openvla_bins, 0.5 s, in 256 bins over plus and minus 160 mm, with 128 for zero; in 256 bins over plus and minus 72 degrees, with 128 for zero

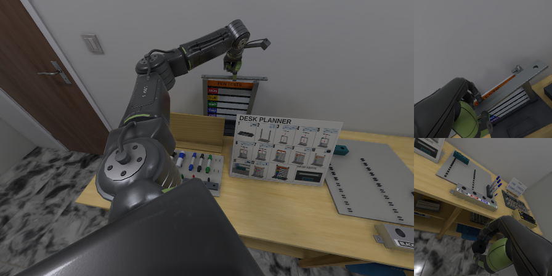R 662 487 209, 0 69 73, 53 -62 58, 22, tips 15 27 124, 24 65 126, 6 64 125, -10 43 56, -22 41 51. L 126 -276 697, 0 69 73, -13 72 -68, 9, tips 18 -30 107, 18 -63 108, 6 -45 62, -10 -43 56, -22 -42 51. Base. Head 58 47. Camera 654, 0 -68 -73

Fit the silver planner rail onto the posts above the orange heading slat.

128 127 128 128 128 128 19 128 128 128 128 128 128 128 128 128 128 128 128 128 128 128 125 103 154 128 127 129 0 128 128 128 128 128 128 128 128 128 128 128 128 128 128 128 128 128 128 128 128
